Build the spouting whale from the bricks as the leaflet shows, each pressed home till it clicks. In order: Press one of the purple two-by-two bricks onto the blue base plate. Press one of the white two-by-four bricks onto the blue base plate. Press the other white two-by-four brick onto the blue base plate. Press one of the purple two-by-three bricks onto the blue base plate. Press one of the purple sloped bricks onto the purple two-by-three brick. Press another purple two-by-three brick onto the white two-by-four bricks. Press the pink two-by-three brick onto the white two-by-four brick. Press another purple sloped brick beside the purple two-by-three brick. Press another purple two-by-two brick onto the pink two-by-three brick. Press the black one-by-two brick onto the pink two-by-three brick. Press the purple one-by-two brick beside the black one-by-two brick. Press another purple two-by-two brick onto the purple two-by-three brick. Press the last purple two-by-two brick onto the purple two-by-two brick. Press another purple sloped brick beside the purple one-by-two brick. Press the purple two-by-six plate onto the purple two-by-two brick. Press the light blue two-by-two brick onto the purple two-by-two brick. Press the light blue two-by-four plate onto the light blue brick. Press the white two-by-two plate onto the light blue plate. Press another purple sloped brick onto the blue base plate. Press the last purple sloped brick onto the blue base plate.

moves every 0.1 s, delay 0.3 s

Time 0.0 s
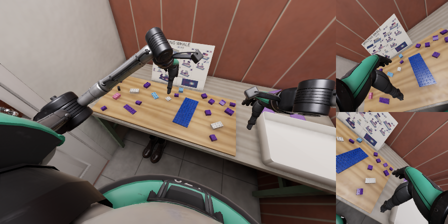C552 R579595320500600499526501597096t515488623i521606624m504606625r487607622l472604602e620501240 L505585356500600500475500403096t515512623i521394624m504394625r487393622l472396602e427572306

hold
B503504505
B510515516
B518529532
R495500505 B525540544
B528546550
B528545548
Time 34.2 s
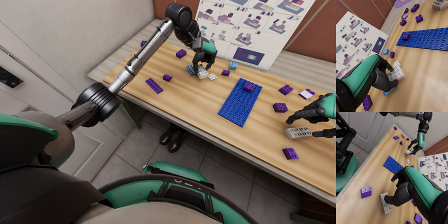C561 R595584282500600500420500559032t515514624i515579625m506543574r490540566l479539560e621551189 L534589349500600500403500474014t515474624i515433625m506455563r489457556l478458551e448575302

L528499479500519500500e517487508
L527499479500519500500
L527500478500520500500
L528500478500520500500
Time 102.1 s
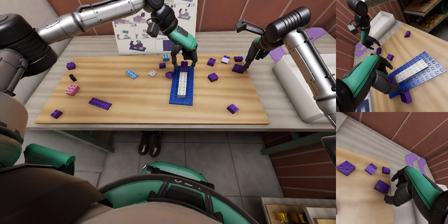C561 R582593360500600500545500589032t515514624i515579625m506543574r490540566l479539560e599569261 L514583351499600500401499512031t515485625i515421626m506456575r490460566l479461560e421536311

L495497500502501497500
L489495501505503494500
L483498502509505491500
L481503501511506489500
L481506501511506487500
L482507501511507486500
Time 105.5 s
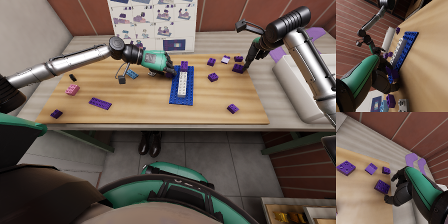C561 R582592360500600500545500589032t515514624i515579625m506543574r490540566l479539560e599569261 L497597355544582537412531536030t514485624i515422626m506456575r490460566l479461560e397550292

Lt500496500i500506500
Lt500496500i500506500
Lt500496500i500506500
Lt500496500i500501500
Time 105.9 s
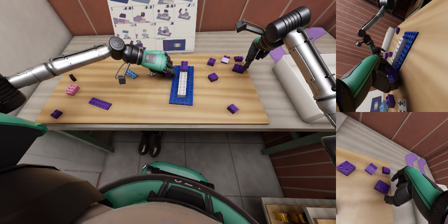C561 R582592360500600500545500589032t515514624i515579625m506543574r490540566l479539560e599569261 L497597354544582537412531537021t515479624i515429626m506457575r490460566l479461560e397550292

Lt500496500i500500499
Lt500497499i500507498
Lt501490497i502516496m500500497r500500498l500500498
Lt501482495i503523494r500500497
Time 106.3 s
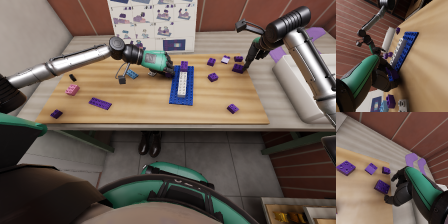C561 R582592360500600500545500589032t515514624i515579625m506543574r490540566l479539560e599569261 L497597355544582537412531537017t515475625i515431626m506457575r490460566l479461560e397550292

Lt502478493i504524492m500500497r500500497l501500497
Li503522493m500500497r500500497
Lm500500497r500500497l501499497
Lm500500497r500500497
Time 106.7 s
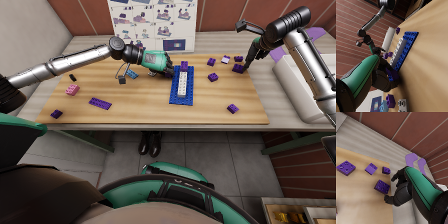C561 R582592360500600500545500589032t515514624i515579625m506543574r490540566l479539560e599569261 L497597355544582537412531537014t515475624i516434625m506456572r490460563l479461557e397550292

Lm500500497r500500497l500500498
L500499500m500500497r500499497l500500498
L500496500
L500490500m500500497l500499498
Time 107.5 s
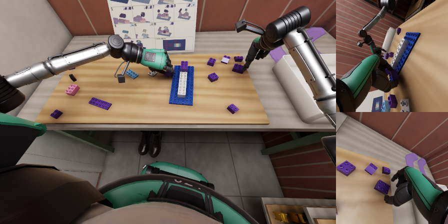C561 R582592360500600500545500589032t515514624i515579625m506543574r490540566l479539560e599569261 L497593355544582537412531536014t515474624i515434626m507456564r490459557l479459552e396549292

L495487494486503511500
L495495494485503512500
L495498494484503512500r499499499
L495499494485503512500
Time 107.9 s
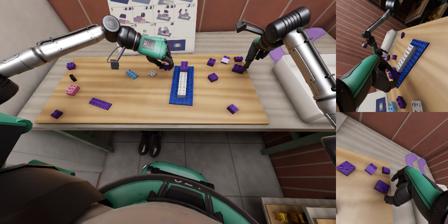C561 R582593360500600500545500589032t515514624i515579625m506543574r490540566l479539560e599569261 L496585353538589527410527535015t515474624i515434626m507455563r490458556l478459551e397544294

L495499493485503512500
L496499493485502512500
L496499494485502512500
L496500494485503512500
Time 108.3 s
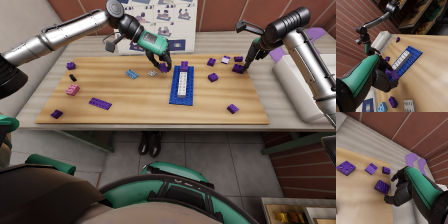C561 R582593360500600500545500589032t515514624i515579625m506543574r490540566l479539560e599569261 L493584349523597505408520534015t515474624i515434626m507455563r490457556l478458551e402542299

L496499494485503512500e519493513
L496500493485503512500
L495500493485503512500
L495501493485503512500
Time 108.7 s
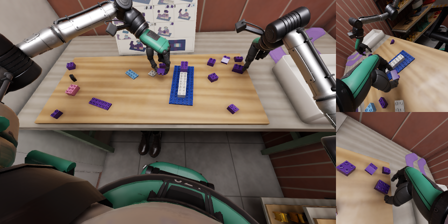C561 R582593360500600500545500589032t515514624i515579625m506543574r490540566l479539560e599569261 L491584346506598483407512534015t515474624i515434626m507455563r489457556l478458551e409541305

L496501493485502512500
L496503494486502512500
L497517496491502508500
L499531498
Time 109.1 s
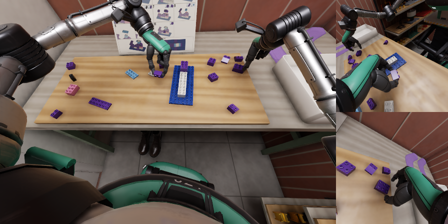C561 R582592360500600500545500589032t515514624i515579625m506543574r490540566l479539560e599569261 L488584342487590459407503536015t515474624i515434626m507455563r489457556l478458551e420540310

L500529499
L500517500
L500508500
L500505500
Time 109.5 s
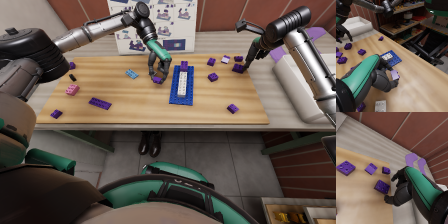C561 R582592360500600500545500589032t515514624i515579625m506543574r490540566l479539560e599569261 L487593340480586452407499537015t515474624i515434626m507455563r489457556l478458551e425544311

hold
hold
hold
Lt500489498i502512497
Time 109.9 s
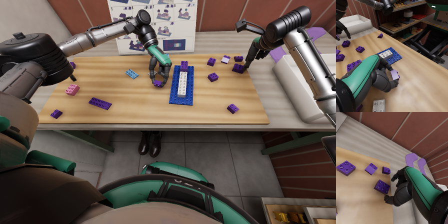C561 R582592360500600500545500589032t515514624i515579625m506543574r490540566l479539560e599569261 L487596341480586453407499537015t515475624i515434626m507455563r489457556l478458551e425545311

Lt499500500i500501500
Lt500501500i500499500
Lt500501500i500498500
Lt500501500i500498500
Lt500502500i500498500
Lt500508500i500491500m500501504r500501504l500501503
Lt500509500i500490500m500501506r500501503
Lt500506500m500500506r500502506l501502506
Lm500500506r500501504
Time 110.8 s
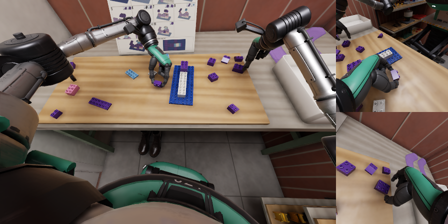C561 R582592360500600500545500589032t515514624i515579625m506543574r490540566l479539560e599569261 L487596340480586453407499537020t515478624i515430626m507455563r489457556l478458551e425545311

Lm500500505l500500503
Lr500500502l500500502
Lm500500502r500500502
Lr500500502
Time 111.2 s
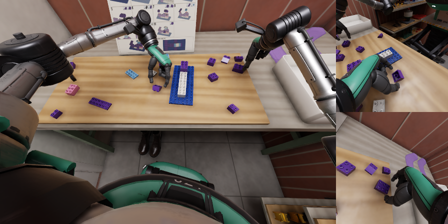C561 R582592360500600500545500589032t515514624i515579625m506543574r490540566l479539560e599569261 L487596340480586453407499537032t515485624i515421626m507456570r490460562l478461557e425545311

Lr500500502l501500501
hold
L500497500
L501493500e500494501
L501489501
L501487502
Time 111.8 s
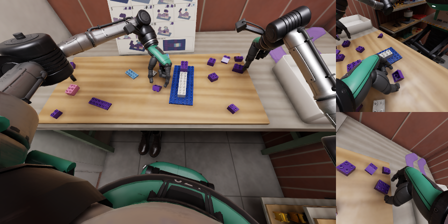C561 R582592360500600500545500589032t515514624i515579625m506543574r490540566l479539560e599569261 L487596340480586453407499537032t515486624i515421626m507456574r490460565l479461559e425545311

L500487502
L501487501
L501488501
L500488501
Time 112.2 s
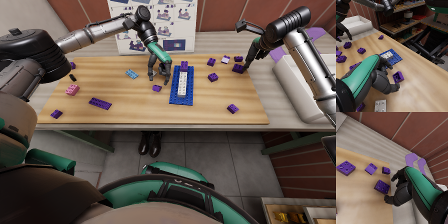C561 R582593360500600500545500589032t515514624i515579625m506543574r490540566l479539560e599569261 L487592341480586453407499537032t515486624i515421626m507456574r490459565l479461559e425542312

L500490501
hold
hold
hold
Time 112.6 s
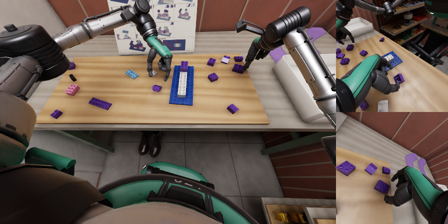C561 R582593360500600500545500589032t515514624i515579625m506543574r490540566l479539560e599569261 L488587342480586453407499537032t515486624i515421626m507456574r490459565l479461559e425541312

L500497498504500498500
L499495496508500496500
L498495494513500494500
L497498492517500493500
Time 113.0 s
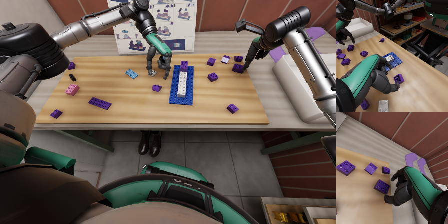C561 R582593360500600500545500589032t515514624i515579625m506543574r490540566l479539560e599569261 L488586342480586453407499537032t515486624i515421626m507456574r490459565l479461559e424540312

L497499492519500492500e466493484
L498499492518500492500
L498499491518500492500
L498500491518500492500
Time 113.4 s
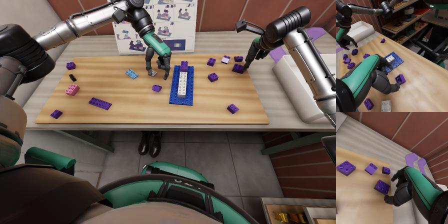C561 R582593360500600500545500589032t515514624i515579625m506543574r490540566l479539560e599569261 L487585340487594468407499537032t515486624i515421626m507456574r490459565l479461559e416539308

L498500491518499492500
L498501492518499492500
L497502492518500492500
L497502492518500492500
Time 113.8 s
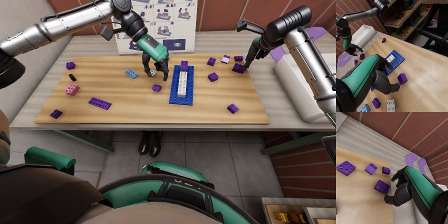C561 R582592360500600500545500589032t515514624i515579625m506543574r490540566l479539560e599568261 L487585337499600498407499537032t515486624i515421626m507456574r490459565l479461559e400537298

L498503492518500492500
L498504492518500492500
L498505493518500492500
L498505494519500493500
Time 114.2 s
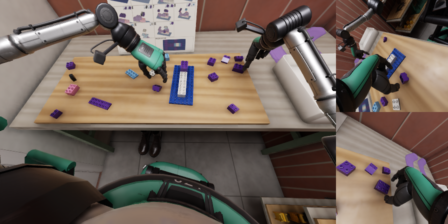C561 R582592360500600500545500589032t515514624i515579625m506543574r490540566l479539560e599569261 L486586336508597521407500536032t515486624i515421626m507456574r490459565l479461559e393537291

L498506494519500493500
L499506494518500492500
L499505496515500493500
L499504497511500495500
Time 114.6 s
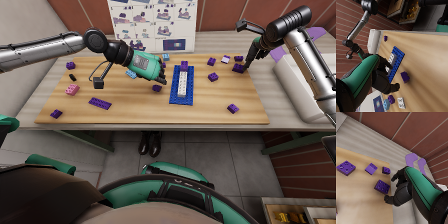C561 R582592360500600500545500589032t515514624i515579625m506543574r490540566l479539560e599569261 L486587334517587546407500536032t515486624i515421626m507456574r490459565l479461559e385536280

L500504498507500497500
L500504499
L500503500501500500500
hold
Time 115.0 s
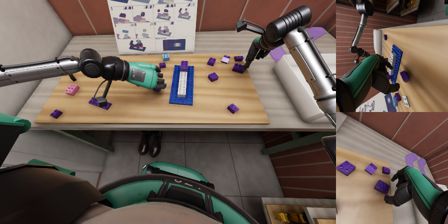C561 R582592360500600500545500589032t515514624i515579625m506543574r490540566l479539560e599569261 L486589333525572565407500536032t515486624i515421626m507456574r490459565l479461559e381535272

hold
hold
hold
hold
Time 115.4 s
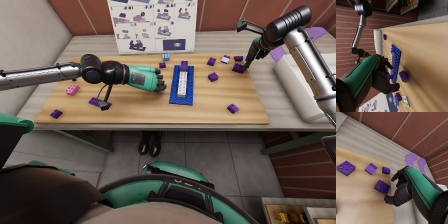C561 R582592360500600500545500589032t515514624i515579625m506543574r490540566l479539560e599569261 L486590333525571566407500536032t515486624i515421626m507456574r490459565l479461559e381535272

hold
L499506501
L498512502
L497514503500501499500
L496513504
L497514504
L497514503
L498508502
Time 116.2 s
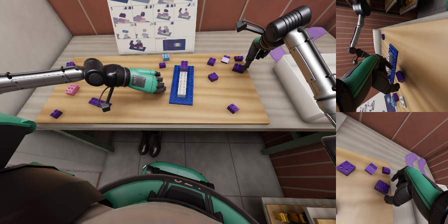C561 R582592360500600500545500589032t515514624i515579625m506543574r490540566l479539560e599568261 L485594334526571566407500537032t515486624i515421626m507456574r490459565l479461559e381536273

hold
hold
hold
Lt500495500i500506500
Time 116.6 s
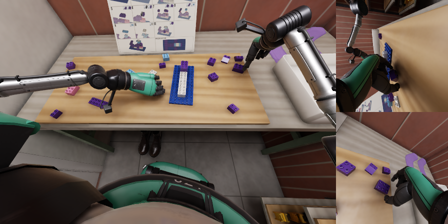C561 R582592360500600500545500589032t515514624i515579625m506543574r490540566l479539560e599569261 L484599335526570566407500537032t515486624i515421626m507456574r490459565l479461559e382537273

hold
Lt500495500i500506500
Lt500496500i500507499
Lt500496500i500507500
Lt500496500i500506500
Lt500496500i500505500
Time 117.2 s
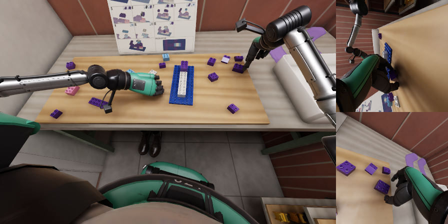C561 R582592360500600500545500589032t515514624i515579625m506543574r490540566l479539560e599569261 L484599335526570566407500537025t515481624i515426626m507456574r490459565l479461559e382537273

Lt500496500i500504500
Lt500496499i501507498
Lt501488497i502514496m500500497r500500498l500500498
Lt502479494i504521492r500500497
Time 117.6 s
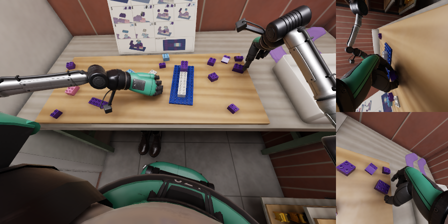C561 R582592360500600500545500589032t515514624i515579625m506543574r490540566l479539560e599569261 L484599335526570566407500537017t515477625i515433626m507456574r490459565l479461559e382537273

Lt502477494i504521493m500500497l501500497
Li503521493m500500497r500500497
Lm500500497r500500497l501499498
Lm500500497l500500498
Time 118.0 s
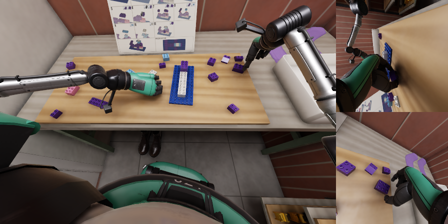C561 R582592360500600500545500589032t515514624i515579625m506543574r490540566l479539560e599569261 L484599335526570566407500537015t515476624i516436625m507456571r490460563l478461557e382537273

Lm500500497r500499497l500500498
hold
L500498499m500500497r500499497l500499498
L500494500
L500489500
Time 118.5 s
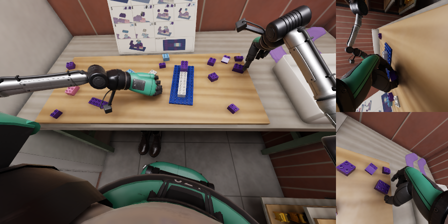C561 R582592360500600500545500589032t515514624i515579625m506543574r490540566l479539560e599568261 L484599335526570566407500537015t515476624i515435625m507456567r490459559l479460554e382537273

L500486500m500499498r500499499l500499498
L501485500496500502500
L502485502489500505500
L502488503484500507500
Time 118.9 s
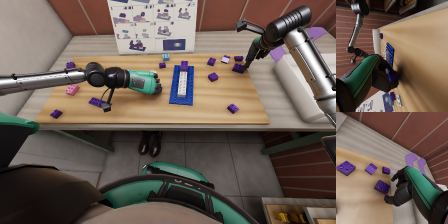C561 R582592360500600500545500589032t515514624i515579625m506543574r490540566l479539560e599568261 L484596335526571566407500537015t515476624i515435625m507456564r490458557l478459552e381536273

L503493503482500507500e511500521
L503497503481500507500
L502498504482500508500
L502499503482500508500
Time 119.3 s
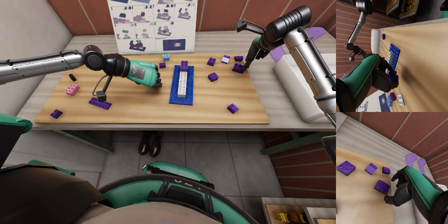C561 R582592360500600500545500589032t515514624i515579625m506543574r490540566l479539560e599568261 L484591335521582553407500537016t515476624i515435625m507455563r490458556l478458551e383536276

L503498504482500508500
L503499504481500508500
L503499504481499507500
L502499503482499507500
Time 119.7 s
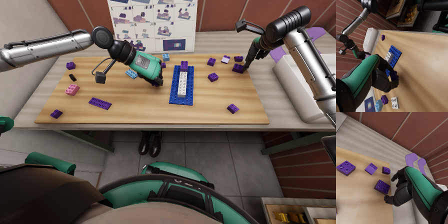C561 R582592360500600500545500589032t515514624i515579625m506543574r490540566l479539560e599569261 L485591336511596526407500537016t515476624i515435625m507455563r490458556l478458551e391537288

L502499503482500508500
L503500504482500508500
L503501504482500508500
L503501504482500508500
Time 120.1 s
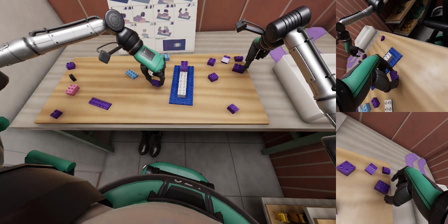C561 R582592360500600500545500589032t515514624i515579625m506543574r490540566l479539560e599569261 L486591336502600503407501536016t515476624i515436625m507455563r490458556l478458551e397539295

L503500503482500508500
L503500503482500508500e528502516
L502501503482500507500
L502501503482500507500
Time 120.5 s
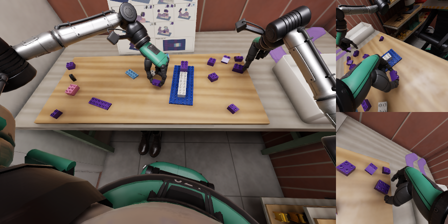C561 R582592360500600500545500589032t515514624i515579625m506543574r490540566l479539560e599569261 L487591337490596473407500536016t515476624i515436625m507455563r490458556l478458551e410541305

L502502503482500508500
L503502503482500508500
L503502503482500508500
L502504502486500506500
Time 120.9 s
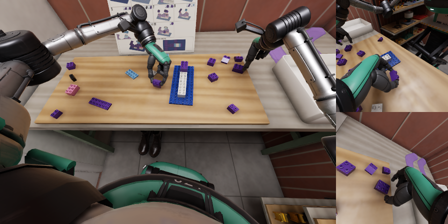C561 R582593360500600500545500589032t515514624i515579625m506543574r490540566l479539560e599569261 L487591337482586452407501536016t515476624i515436625m507455563r490458556l478458551e419542310

L501507501493500503500
L500509500
L499510499e503501501
L500509499
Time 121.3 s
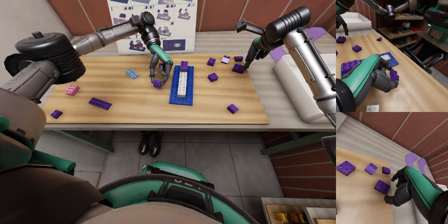C561 R582593360500600500545500589032t515514624i515579625m506543574r490540566l479539560e599569261 L488592338475571434407500536016t515476624i515436625m507455563r490458556l478458551e432546313

L500506500
L500504500
L500502500
hold
